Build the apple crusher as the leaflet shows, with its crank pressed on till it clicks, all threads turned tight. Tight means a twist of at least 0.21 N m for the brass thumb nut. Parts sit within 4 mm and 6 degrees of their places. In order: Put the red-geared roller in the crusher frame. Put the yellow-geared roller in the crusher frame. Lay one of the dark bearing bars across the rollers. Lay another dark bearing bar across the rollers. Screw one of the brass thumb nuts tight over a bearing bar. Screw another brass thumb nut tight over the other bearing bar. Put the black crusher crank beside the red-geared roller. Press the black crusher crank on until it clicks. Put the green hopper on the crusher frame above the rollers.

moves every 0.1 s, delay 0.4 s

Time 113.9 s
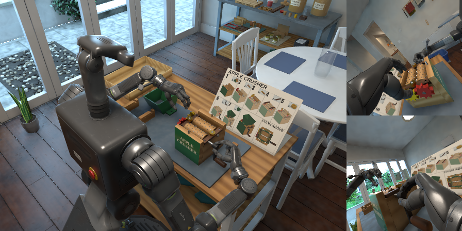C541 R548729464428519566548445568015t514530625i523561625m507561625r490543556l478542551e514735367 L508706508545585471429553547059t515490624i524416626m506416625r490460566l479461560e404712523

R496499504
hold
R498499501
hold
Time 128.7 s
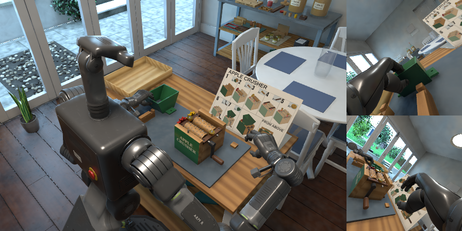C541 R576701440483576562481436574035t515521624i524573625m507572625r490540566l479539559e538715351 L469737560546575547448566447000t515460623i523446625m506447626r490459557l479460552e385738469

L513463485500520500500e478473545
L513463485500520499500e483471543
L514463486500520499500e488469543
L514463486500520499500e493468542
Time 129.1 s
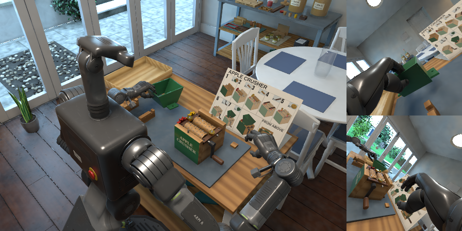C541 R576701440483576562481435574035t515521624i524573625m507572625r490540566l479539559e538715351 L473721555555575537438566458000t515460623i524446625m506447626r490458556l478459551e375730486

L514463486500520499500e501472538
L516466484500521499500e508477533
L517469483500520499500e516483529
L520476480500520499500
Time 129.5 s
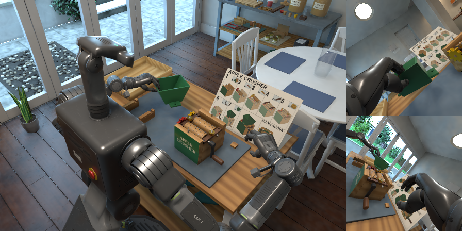C541 R576701440483576562481436574035t515521624i524573625m507572625r490540566l479539559e538715351 L479706549563575521429566477000t515460623i524446625m506447626r490457556l478459551e370718503

L522483478499520499500
L525489475499520499500
L527494472500520500500
L528497470500520500500
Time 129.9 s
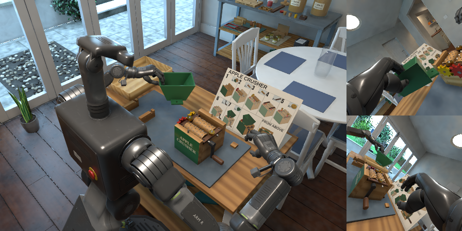C541 R576701440484576562481436574035t515521624i524573625m507572625r490540566l479539559e538715351 L486694541566575503425566498000t515460623i524446625m506447626r490457556l478459551e375711516

L528498471500520499500
L529499471500520499500
L529499470500520499500
L528498470499520499500
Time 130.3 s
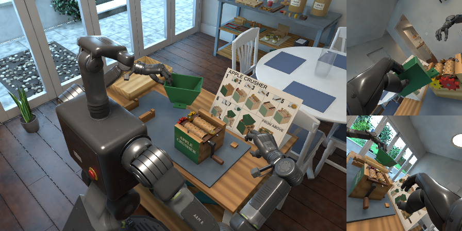C541 R576701440484577562481436574035t515521624i524573625m507572625r490540566l479539559e538715351 L496690530564575484427566519000t515460623i524446625m506447626r490457556l478459551e389710522

L528499470499520499500
L526502473500518500500
L522505477500515500500
L513510486500510499500
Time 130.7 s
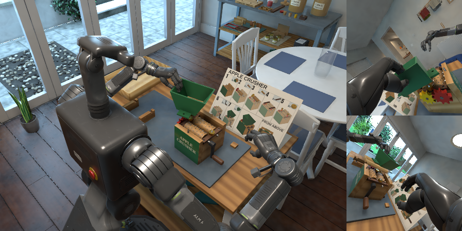C541 R576701440484577562481436574035t515521624i524573625m507572625r490540566l479539559e538715351 L508690517557575466436566538000t515460623i524446625m506447626r490457556l478459551e407711524

L504514495
L499510499
L497504500499499500500
hold
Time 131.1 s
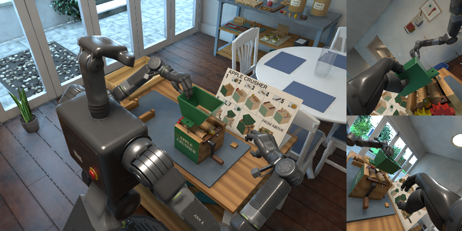C541 R576701440483576562481436574035t515521624i524573625m507572625r490540566l479539559e538715351 L518692506547575454447566553000t515460623i524446625m506447626r490457556l478459551e422710523

hold
L499498501
hold
hold
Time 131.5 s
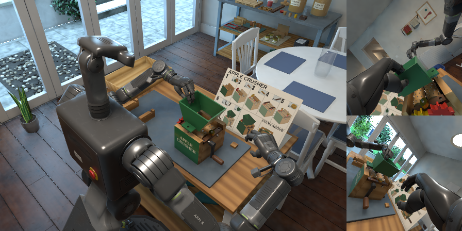C541 R576701440483576562481436574035t515521624i524573625m507572625r490540566l479539559e538715351 L518696506547575453448566553000t515460623i524446625m506447626r490457556l478459551e421712522

hold
hold
hold
L497498499t508459474m497525484l500499500
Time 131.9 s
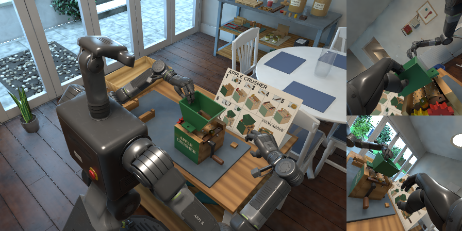C541 R576701440483576562481436574035t515521624i524573625m507572625r490540566l479539559e538715351 L518696506547575453447566553000t515460623i524446625m506447626r490457556l478459551e421712522

L497497499
hold
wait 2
L499503501498501497500
L500507502497501495500
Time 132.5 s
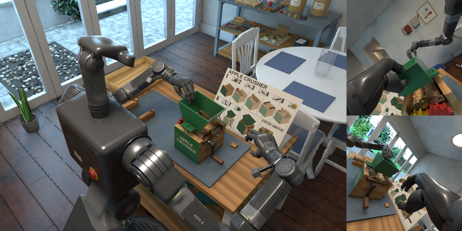C541 R576701440483576562481436574035t515521624i524573625m507572625r490540566l479539559e538715351 L518695506547575453447566553000t516461623i524446625m507447626r490457556l478458551e421712522

L500509502497501495500
L500508501498501497500
L499509501
L499510500
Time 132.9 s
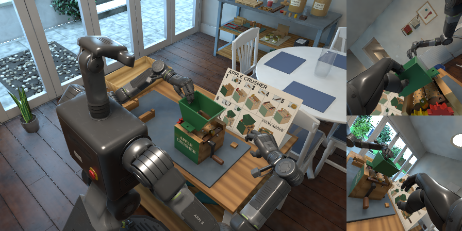C541 R576701440483576562481436574035t515521624i524573625m507572625r490540566l479539559e538715351 L518696506548573452449568553000t516461623i524446625m507447626r490457556l478458551e421713520

L498510500
L498508500
L498505500
L499501500
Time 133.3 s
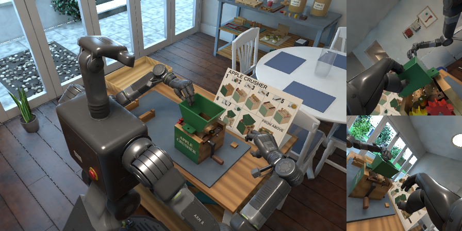C541 R576701440483576562481436574035t515521624i524573625m507572625r490540566l479539559e538715351 L518700506550571450452571552000t516461623i524446625m507447626r490457556l478458551e421715518

hold
hold
hold
Lt503477490i497513495m498514493
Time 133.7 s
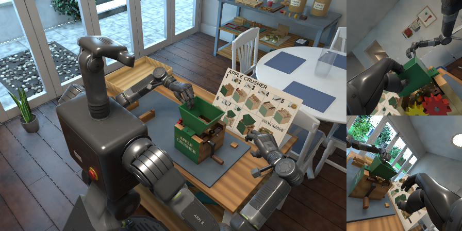C541 R576701440483576562481436574035t515521624i524573625m507572625r490540566l479539559e538715351 L518704506550571450452571552000t516460623i524446625m507447626r490457556l478458551e420716518

Lt500501500i500501500m500501500
Li500499500m501499500
Lt500501499i500498499m502499499
Lt500501499i500498499m500498499
Lt500502500i500498500m500498500
Lt500508500i500492500m500490499r500502504l501502502
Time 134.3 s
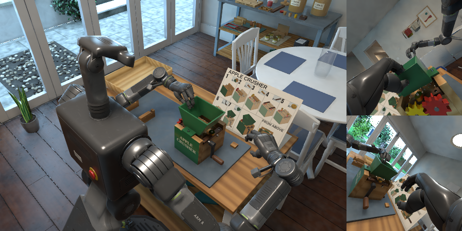C541 R576701440483576562481436574035t515521624i524573625m507572625r490540566l479539559e538715351 L518704506550571449452571552002t516463624i524446626m506446627r490457556l478458551e420716518

Lt500513501i500487500m500486499l500501503
Lt500510501r500502507l501502505
Lm499495500l500501504
hold
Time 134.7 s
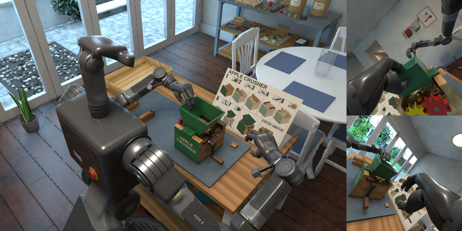C541 R576701440483576562481436574035t515521624i524573625m507572625r490540566l479539559e538715351 L518704506550570449452571551007t516465623i524443625m507443626r490457556l478458551e420716518

Lr500500502l500500502
Lr500500502
Lr500500502l500500502
hold
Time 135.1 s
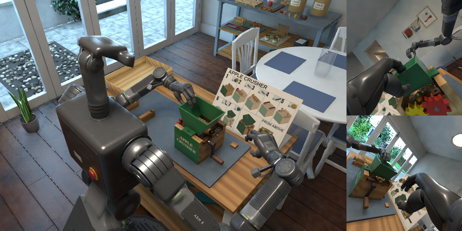C541 R576701440483576562481436574035t515521624i524573625m507572625r490540566l479539559e538715351 L518704506550570449452571551030t515476624i524431625m506431625r490459563l478460556e420716518

hold
L497495501l501500501
L495487504
L493479507l501501501
L491474508
L487474512500498500500
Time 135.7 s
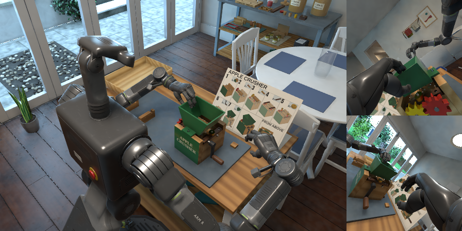C541 R576701440483576562481436574035t515521624i524573625m507572625r490540566l479539559e538715351 L518703506550570449452571551030t515476624i524430625m506431625r490459565l478460559e420716518

L480477518501495502500
L474482524502491503500
L468485530503488504500
L469489528503488504500
